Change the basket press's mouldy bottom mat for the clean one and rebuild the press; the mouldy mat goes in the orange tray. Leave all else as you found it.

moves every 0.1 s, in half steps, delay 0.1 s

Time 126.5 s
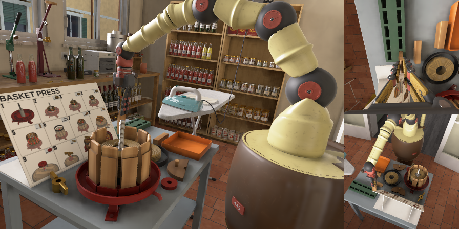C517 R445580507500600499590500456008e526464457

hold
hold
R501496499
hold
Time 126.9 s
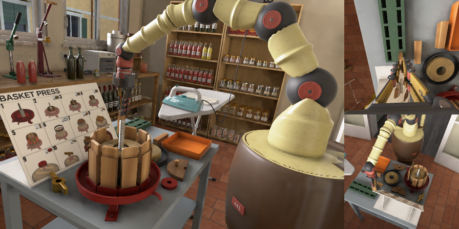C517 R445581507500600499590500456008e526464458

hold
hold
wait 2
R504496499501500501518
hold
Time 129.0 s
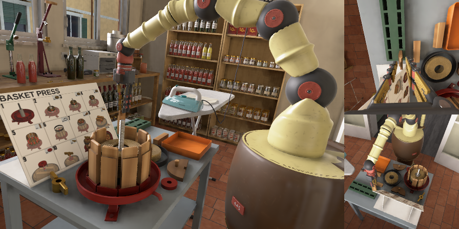C517 R445573507500600500590500456026e528460456

R522428453500534500500
R536436418500556500500
R546452397500572500500
R550472386499580499500
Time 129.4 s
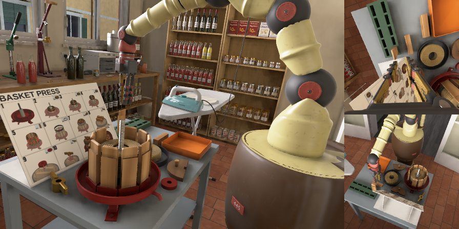C517 R451561493499600501570501428026e536447447

R551482384499582499500
R550486386499582499500
R550486386497584500500
R551486384497584500500
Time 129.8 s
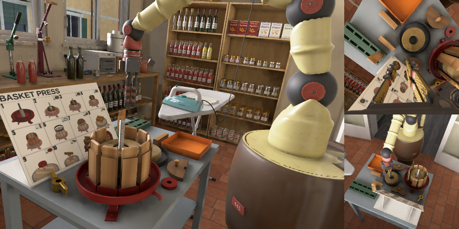C517 R460558470499600501519501402026e546436434

R553484383497584500500
R551484384499582499500
R551486384497582497500
R551486384496584498500
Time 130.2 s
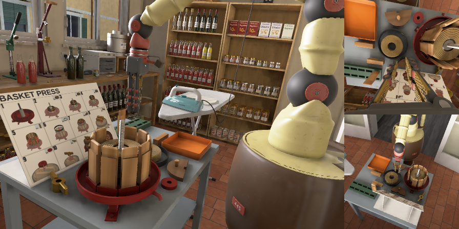C517 R470556446499600501462501407026e556429423

R551486384497584500500
R551486384497582500500
R550488386497580500500
R547496391497578500500
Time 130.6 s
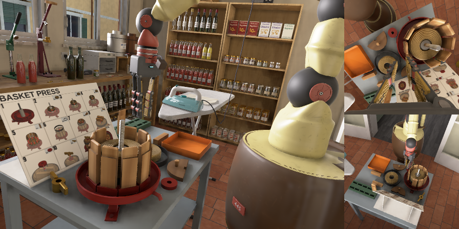C517 R480554423499600501418500443026e567424414

R543506400499574499500
R534518422499558499500
R520526451497534500500
R509524478497516500500
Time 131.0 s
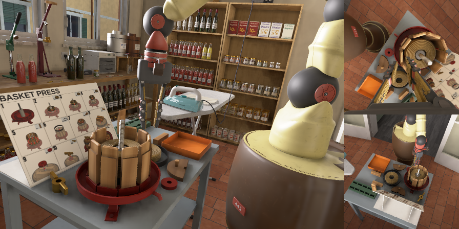C517 R487557407500600501402500480026e571423409

R503514494
R501504501497502500500
hold
hold
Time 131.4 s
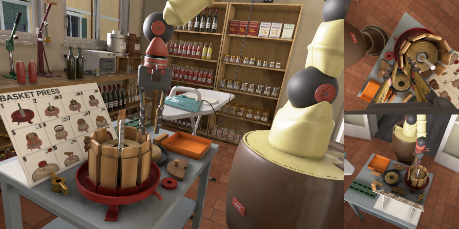C517 R488559406500600500401500483026e570424409

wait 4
R501498501
hold
hold
hold
R500518503
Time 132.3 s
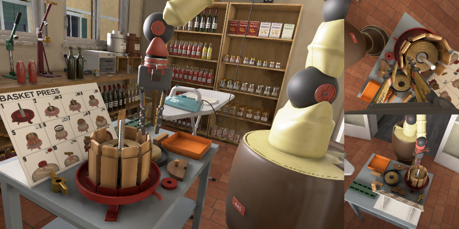C517 R487559407500600500401500483026e569424409

R501538504
R503548503
R501540501
R501522501
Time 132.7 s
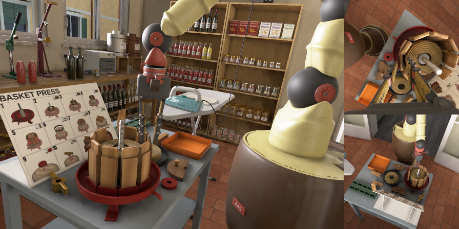C517 R487568407500600500401500483026e564427409

R504506502
hold
hold
hold
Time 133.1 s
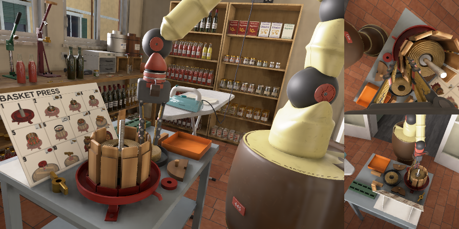C517 R487569407500600500401500483026e564427409

R500498500500500500474
hold
hold
hold
hold
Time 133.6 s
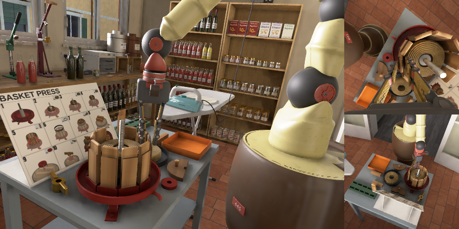C517 R487569407500600500401500483017e564427409

hold
hold
hold
hold
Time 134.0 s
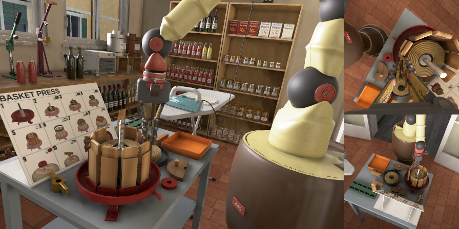C517 R487569407500600500401500483008e564427409

hold
R503478500
R504460502
R514452503
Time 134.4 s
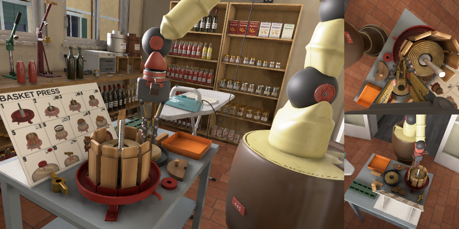C517 R487566407500600500401500483008e566426409

R527458505
R542466507
R546464509
R532444511500496500500
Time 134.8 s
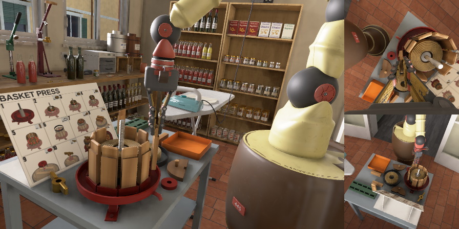C517 R495557409499600500401499483008e576422410

R506416516501490499500
R482400533500476497500
R465400557500462497500
R450416582500446500500
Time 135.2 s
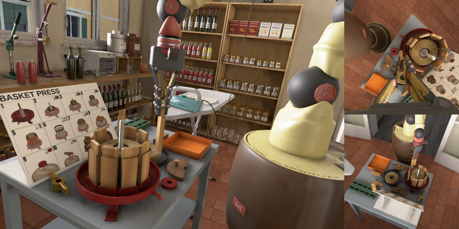C517 R492541415500600499405500468008e583418411

R442434600500434500500
R436458611501426499500
R433474614503424500500
R432488615504422502500
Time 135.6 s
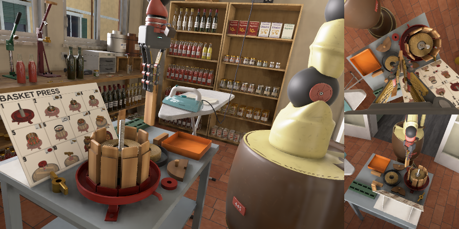C517 R480531435501600499431499427008e573419416

R433494614503422503500
R433502614501422501500
R433506614501422501500
R433512614504420502500
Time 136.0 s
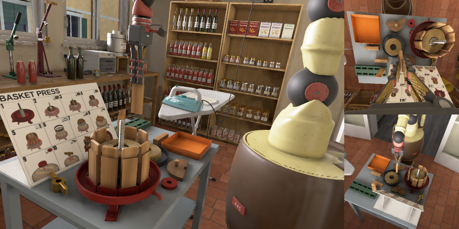C517 R465532458501600498479499402008e558424426

R435516612503422503500
R435516609503422503500
R434516611503422503500
R435518612503422503500
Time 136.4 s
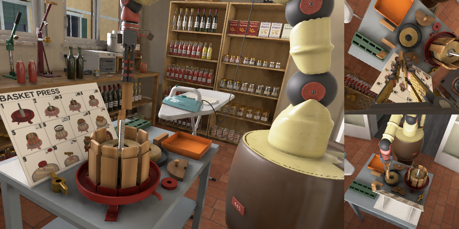C517 R450536484501600499539499408008e543434438

R435520612501422501500
R435522609501422501500
R437528605503426503500
R446546591503436503500
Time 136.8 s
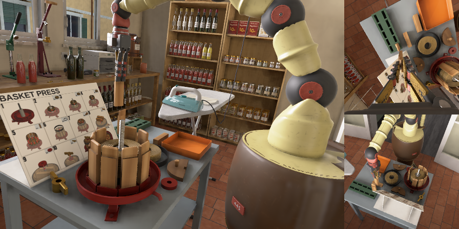C517 R438540503501600499577498436008e528451453

R458564572503448503500
R477580540503470503500
R491584514503488503500
R501586499
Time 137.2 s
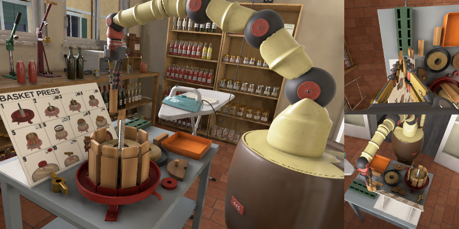C517 R432558513500600500590499456008e521465460

R504584496
R503572497
R501552499
R501528499
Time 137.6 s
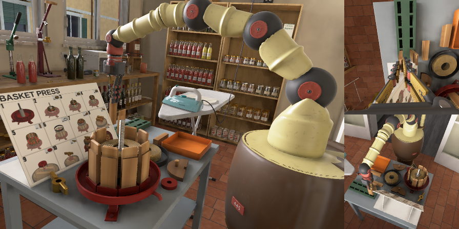C517 R432571513500600500590500456008e519470461

R503510497
hold
hold
R504496499
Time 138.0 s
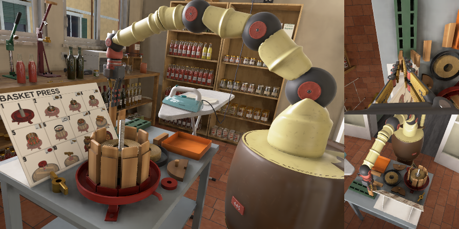C517 R432573513500600500590500456008e519471461

hold
hold
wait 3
R503494497
R504492496
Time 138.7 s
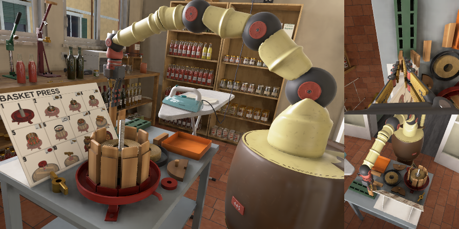C517 R432573513500600500590500456008e519471461

hold
hold
hold
hold
hold
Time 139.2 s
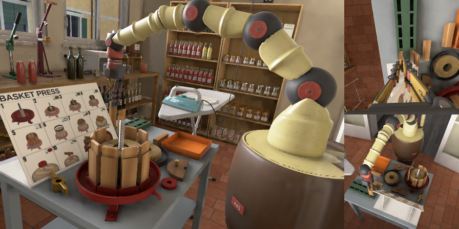C517 R432572513500600500590500456008e519471461

R504498496
hold
R504502496
R503504497
R503508497
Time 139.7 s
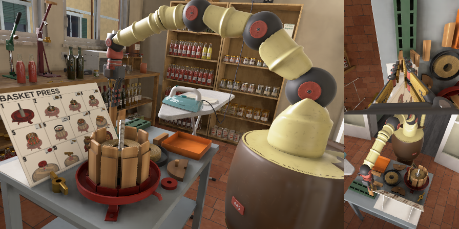C517 R432573512500600500590500456008e519471461

R503508497
R504508499
R504506499
R503506500
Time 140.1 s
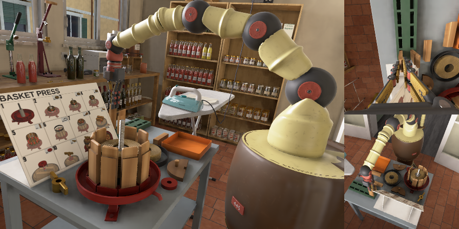C517 R432576512500600500590500456008e518472461

R501506499
R503508497
R503506497
R504506499
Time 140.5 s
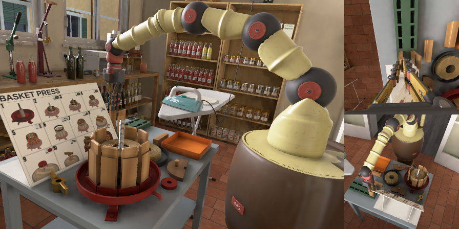C517 R432578512500600500590500456008e518473461

R504506499
R504508499
R504508499
hold
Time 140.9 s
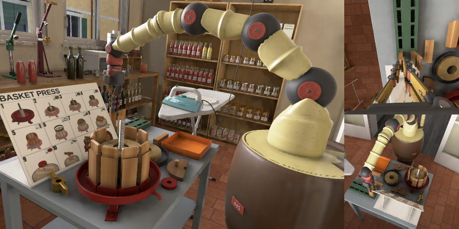C517 R432580512500600500590500456008e518474461

R503496497
hold
hold
hold
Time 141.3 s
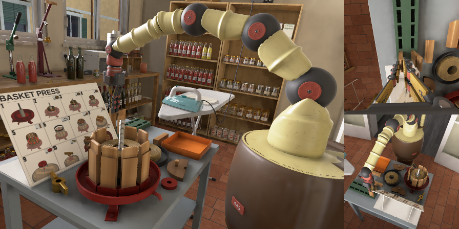C517 R432580512500600500590500456008e518474461

hold
hold
R503496500500500500518
hold
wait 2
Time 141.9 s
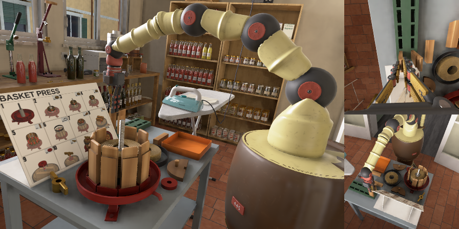C517 R432580512500600500590500456008e517474461

hold
hold
hold
hold
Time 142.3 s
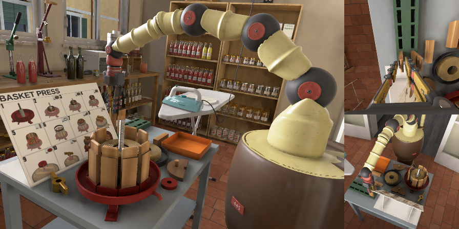C517 R432580512500600500590500456026e517474461

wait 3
R503492497
R503486497
R504470499
R504456499
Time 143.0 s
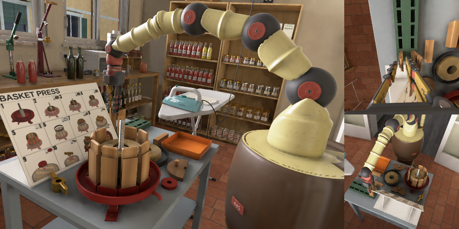C517 R432577512500600500590500456026e518473461

R504446499
R503446497
R501462499
hold
